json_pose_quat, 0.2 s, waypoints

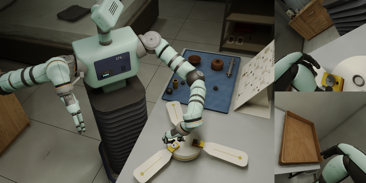R 471 -241 1231, 0 0 -100, 100 0 0, 81, tips 13 -10 103, 18 89 104, 3 90 105. L 503 133 916, -4 13 -99, 36 93 11, 32, tips 14 -10 97, 13 -72 100, 5 -37 73. Base. Camera 1167 -215 1938, -71 21 -67, 37 92 -10
{"right": {"position": [0.471, -0.241, 1.231], "rotation": [0.001, 0.707, 0.707, 0.001], "gripper": 0.081, "thumb": [0.013, -0.010, 0.103], "index": [0.018, 0.089, 0.104], "middle": [0.003, 0.090, 0.105]}, "left": {"position": [0.503, 0.133, 0.916], "rotation": [0.029, -0.181, -0.981, -0.059], "gripper": 0.032, "thumb": [0.014, -0.010, 0.097], "index": [0.013, -0.072, 0.100], "middle": [0.005, -0.037, 0.073]}, "base": [0.000, 0.000, 0.000]}

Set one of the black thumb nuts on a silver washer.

{"right": {"position": [0.470, -0.241, 1.231]}, "left": {"gripper": 0.078, "thumb": [0.015, 0.010, 0.103], "index": [0.017, -0.086, 0.105], "middle": [0.004, -0.087, 0.105]}}
